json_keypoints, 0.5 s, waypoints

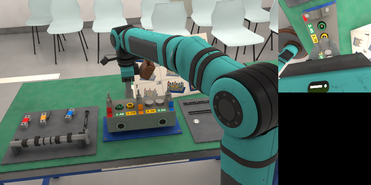R 605 294 962, 1 0 -100, 99 11 1, 34. Camera -269 224 1500, 85 3 -53, 0 -100 -5
{"arm": {"points": [604.0, 293.9, 1082.4, 577.6, 290.9, 962.3, 631.7, 296.6, 962.6]}}

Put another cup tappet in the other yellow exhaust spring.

{"arm": {"points": [603.1, 294.4, 1048.7, 593.1, 293.1, 928.7, 614.2, 295.3, 928.8]}}
